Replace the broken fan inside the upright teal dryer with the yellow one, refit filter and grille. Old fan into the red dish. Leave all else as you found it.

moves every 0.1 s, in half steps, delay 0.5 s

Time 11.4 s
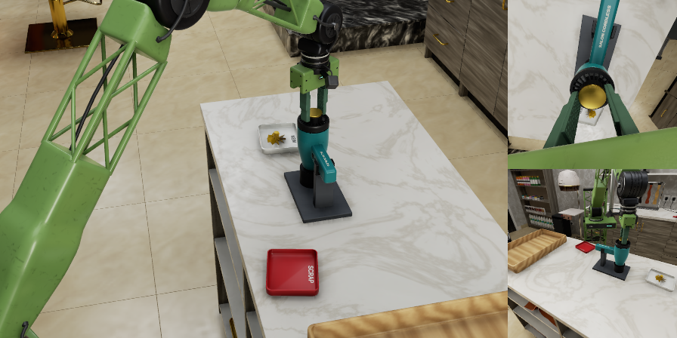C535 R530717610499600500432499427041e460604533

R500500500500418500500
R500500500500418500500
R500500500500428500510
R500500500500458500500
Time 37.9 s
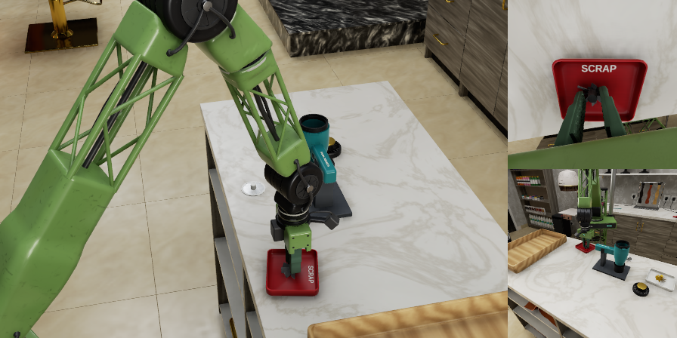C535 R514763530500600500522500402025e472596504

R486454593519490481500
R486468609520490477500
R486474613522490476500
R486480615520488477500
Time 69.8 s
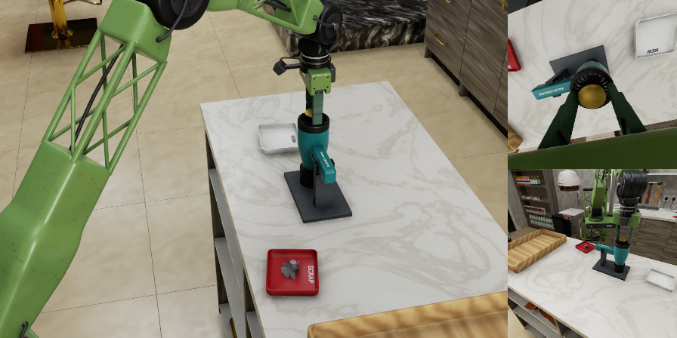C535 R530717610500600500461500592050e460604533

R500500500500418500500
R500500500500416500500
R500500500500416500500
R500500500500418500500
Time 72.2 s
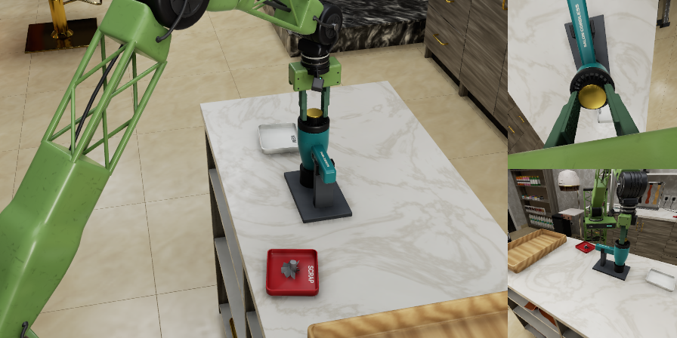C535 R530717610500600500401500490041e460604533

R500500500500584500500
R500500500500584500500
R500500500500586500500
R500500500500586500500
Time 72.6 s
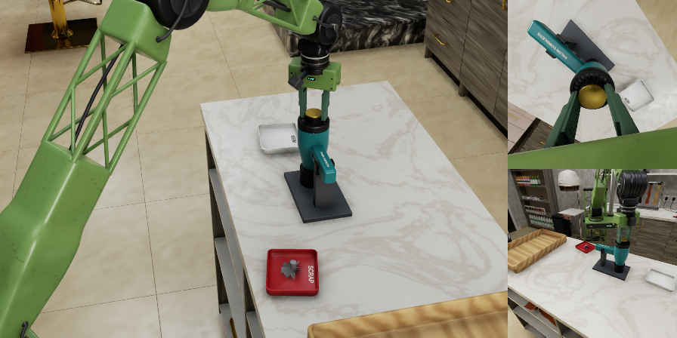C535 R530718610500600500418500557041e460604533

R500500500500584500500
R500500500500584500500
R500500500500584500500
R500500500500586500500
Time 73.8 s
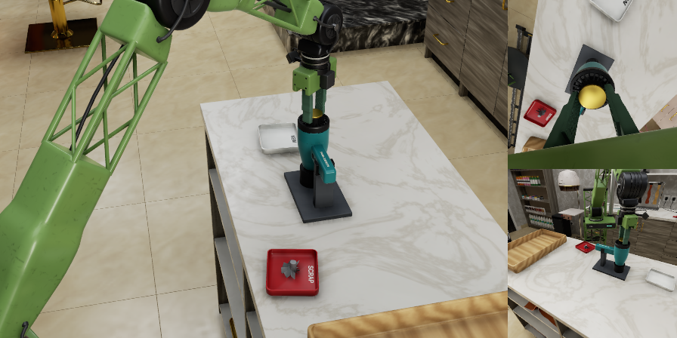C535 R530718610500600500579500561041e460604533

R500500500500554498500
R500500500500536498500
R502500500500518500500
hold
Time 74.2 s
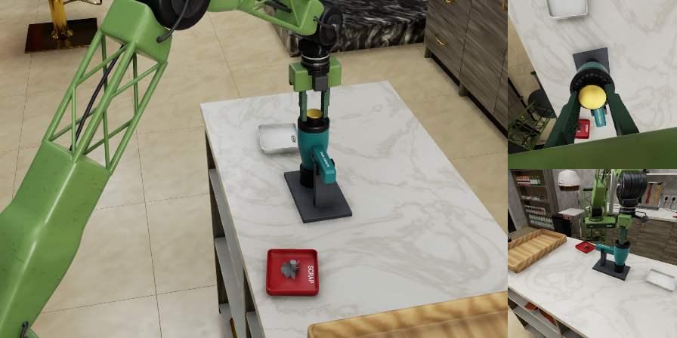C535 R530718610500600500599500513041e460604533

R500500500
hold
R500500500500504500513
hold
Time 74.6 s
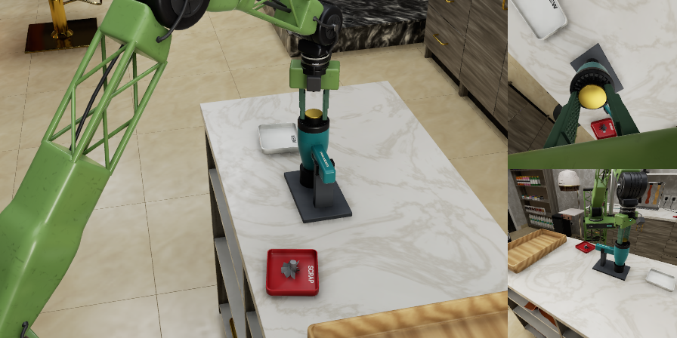C535 R530718610500600500599500486041e460604533

hold
hold
R500494500
R500482500
R498464498502498498540
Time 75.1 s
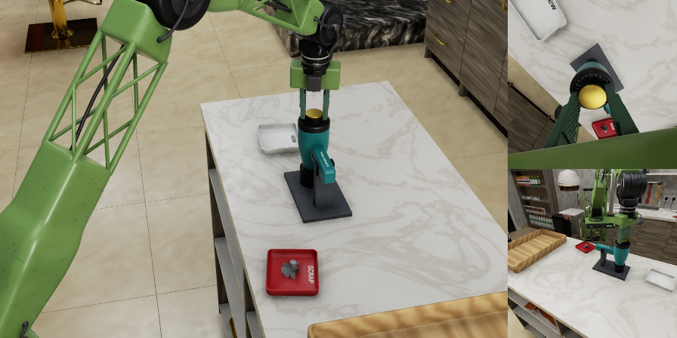C535 R530718610500600500599500485048e460604533

R494444494506496494540
R487434487511494489540
R481440479519492483530
R478450475523490478500
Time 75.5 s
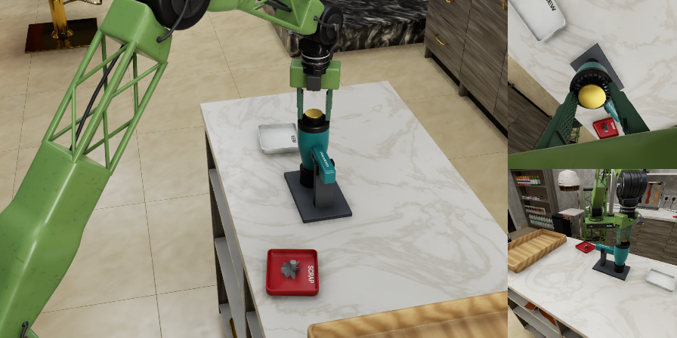C535 R530716610500600500599500484054e460604532

R476456474522490476500
R478462475522490476500
R478466477520490477500
R481470479517492481500
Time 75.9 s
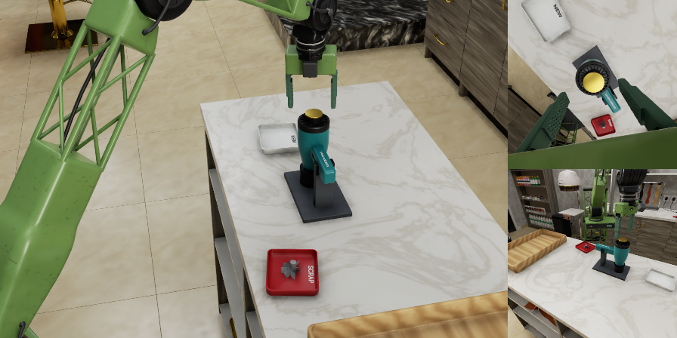C535 R528704607507599508599494488102e452594524

R487480485513494487500
R495490492507496491500
hold
R498500500
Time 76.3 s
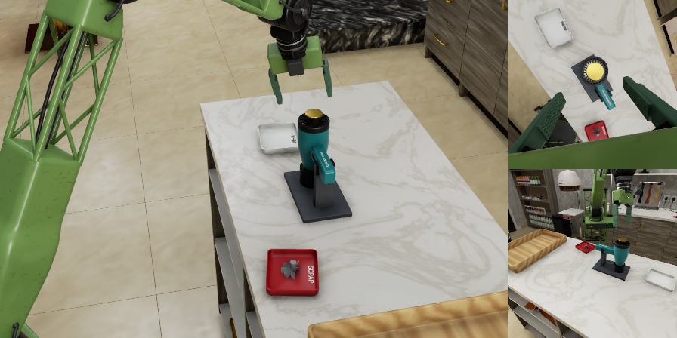C535 R523696602523594525597478493104e440582511

hold
hold
hold
hold
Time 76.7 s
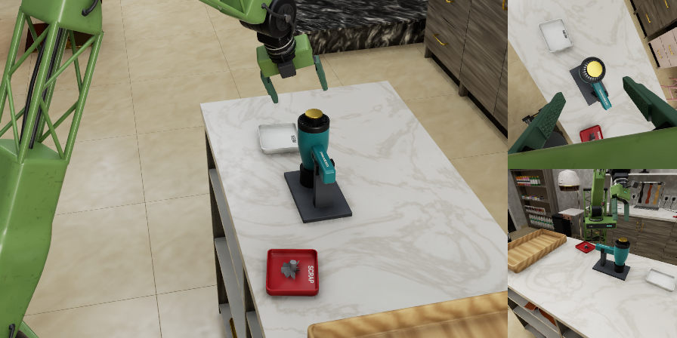C535 R521693600529590532596471495104e435578506

hold
hold
hold
hold
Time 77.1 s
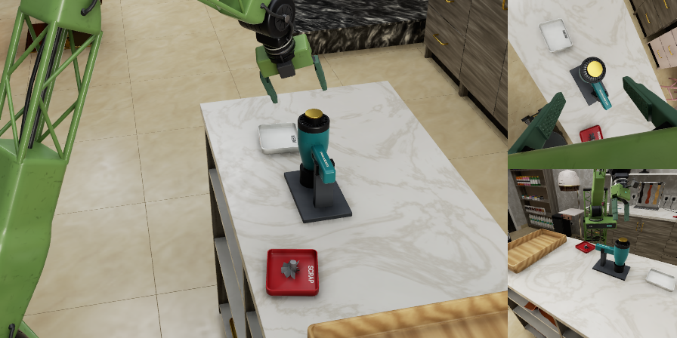C535 R521693600529590532596471495104e435578505

hold
hold
hold
hold
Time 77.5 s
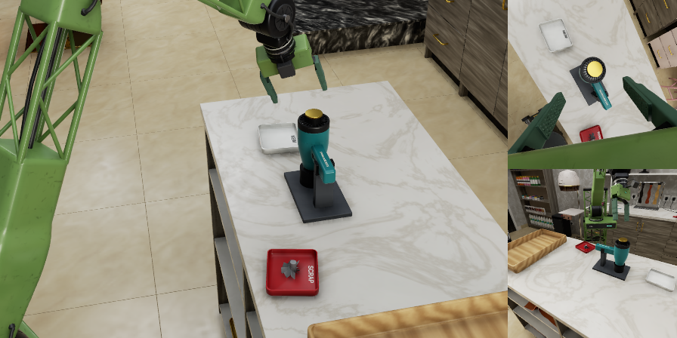C535 R521693600529590532596471495104e435578506

done
